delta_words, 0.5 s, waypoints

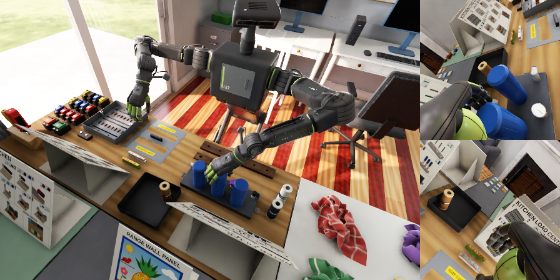R -269 624 739, -1 100 1, -33 0 -94, 52, tips 15 14 124, 21 81 126, 4 81 125, -12 81 122, -28 83 109. L 76 727 497, 0 100 0, 99 0 15, 67, tips 15 -6 124, 21 -88 126, 4 -88 125, -12 -88 121, -27 -89 109. Base. Camera 891, 4 72 69, 100 -5 0

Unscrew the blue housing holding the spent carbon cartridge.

R right 1 near 1 open 1t500500500i500500500m500501500l500499500 L right 4 down 1 near 1 cw 36 close 1t500500500i500500500m500500500r500500500l500500500 B500500500
